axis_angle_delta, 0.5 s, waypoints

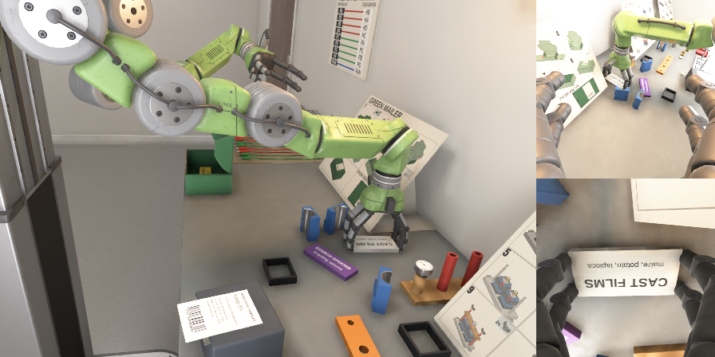R 664 -55 867, 0 0 -100, 100 -8 0, 104, tips 18 -60 147, 18 60 148, -18 60 148, -18 -60 148. L 482 270 1176, 44 -84 -32, -86 -50 14, 120, tips 18 68 147, 18 -68 147, -18 -68 147, -18 68 147. Base. Camera 257 -748 1353, 18 89 -41, 98 -17 7

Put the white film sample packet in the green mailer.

right position: -0.1 0.0 7.5; gripper: 9.0; thumb: 0.0 1.6 0.1; index: 0.0 -2.4 0.1; middle: 0.0 -2.3 0.1; ring: 0.0 2.4 0.1
left position: 0.0 0.0 0.0; rotation: 0.82 0.57 0.00 0.1; gripper: 12.1; thumb: 0.0 0.0 0.0; index: 0.0 0.0 0.0; middle: 0.0 0.0 0.0; ring: 0.0 0.0 0.0
base: 0.0 0.0 0.0
